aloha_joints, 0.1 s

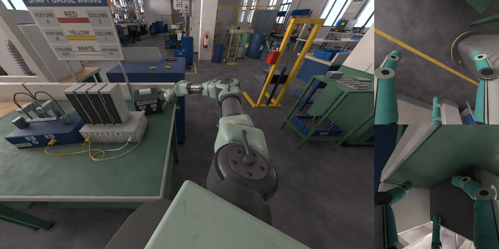R joints 93 76 -109 68 103 -28 -50, 599 -672 51, 77 -13 -62, 47 77 42, 99, tips 0 -60 147, 52 11 146, -52 29 147. L joints 125 65 -104 112 -115 127 -88, 398 353 199, 0 0 -100, 0 -100 0, 142, tips 0 82 147, 71 -41 147, -71 -41 147. Torso joints 297. Base. Head -60 40. Camera 63 -78 492, 38 -66 -64, -87 -50 0
[2.179, 1.131, -1.810, 1.949, -1.999, 2.209, -1.531, 1.00, 0.000, 0.082, 0.147, 0.071, -0.041, 0.147, -0.071, -0.041, 0.147, 1.623, 1.328, -1.905, 1.180, 1.806, -0.481, -0.867, 0.70, 0.000, -0.060, 0.147, 0.052, 0.011, 0.146, -0.052, 0.029, 0.147, 0.297, 0.000, 0.000, 0.000, -1.046, 0.698]

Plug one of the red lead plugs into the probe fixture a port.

[2.176, 1.131, -1.811, 1.944, -1.999, 2.206, -1.533, 1.00, 0.000, 0.082, 0.147, 0.071, -0.041, 0.147, -0.071, -0.041, 0.147, 1.650, 1.254, -1.967, 1.178, 1.669, -0.433, -0.674, 0.82, 0.000, -0.059, 0.147, 0.065, 0.046, 0.142, -0.052, 0.030, 0.147, 0.298, 0.000, 0.000, 0.000, -1.045, 0.698]
